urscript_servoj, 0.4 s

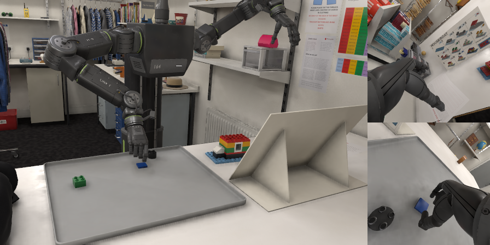R joints 78 72 -116 118 23 -53 92, 454 -322 28, 0 0 -100, 97 -24 0, 24, tips 14 14 90, 13 64 91, 5 36 62, -8 34 55, -18 33 50. L joints -17 124 36 108 103 -63 40, 499 298 424, 0 0 -100, -100 0 0, 81, tips 13 10 103, 18 -89 104, 3 -89 105, -11 -90 102, -24 -88 86. Torso joints 891. Base. Camera 1326 -808 471, -76 58 -29, 59 81 5
servoj([1.3596, 1.2500, -2.0166, 2.0618, 0.3932, -0.9302, 1.6139]) # right
rq_move(180) # right
set_thumb([0.014, 0.014, 0.090]) # right
set_index([0.013, 0.064, 0.091]) # right
set_middle([0.005, 0.036, 0.062]) # right
set_ring([-0.008, 0.034, 0.055]) # right
set_little([-0.018, 0.033, 0.050]) # right
servoj([-0.2927, 2.1650, 0.6222, 1.8826, 1.7960, -1.0986, 0.6894]) # left
rq_move(0) # left
set_thumb([0.013, 0.010, 0.103]) # left
set_index([0.018, -0.089, 0.104]) # left
set_middle([0.003, -0.089, 0.105]) # left
set_ring([-0.011, -0.090, 0.102]) # left
set_little([-0.024, -0.088, 0.086]) # left
set_torso([0.891])
set_base([0.000, 0.000, 0.0000])

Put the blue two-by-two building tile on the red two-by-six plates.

servoj([1.2941, 1.2021, -2.0154, 1.9982, 0.3401, -0.9011, 1.6770]) # right
set_thumb([0.013, 0.015, 0.090]) # right
set_index([0.014, 0.064, 0.091]) # right
set_base([0.000, 0.000, 0.0001])
